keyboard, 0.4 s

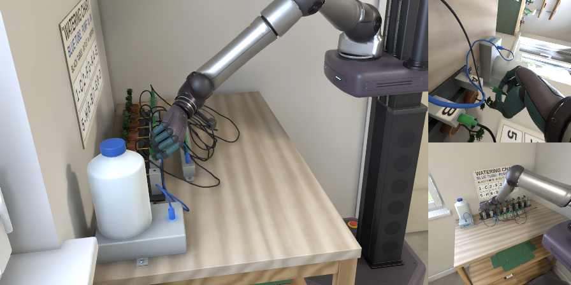R -185 514 989, -82 51 -25, 30 1 -95, 2, tips 18 34 106, 19 57 108, 7 45 63, -10 43 55, -22 42 51. Base. Camera 1493, -2 44 90, 100 5 0

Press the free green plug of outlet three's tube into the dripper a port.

> a2 f14 k2 j9 x2
